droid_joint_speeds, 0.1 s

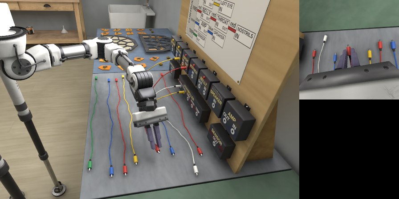R joints -39 85 90 114 -88 -52 5, 702 -279 65, 14 -63 -77, -98 -21 0, 12. Torso joints 628. Base. Camera 574 -712 574, 18 79 -58, 98 -19 5

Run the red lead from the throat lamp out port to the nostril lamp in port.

[-0.31, 0.12, -0.11, 0.20, 0.32, -0.08, -0.75, 1.00, 0.000, 0.000, 0.000, 0.00]
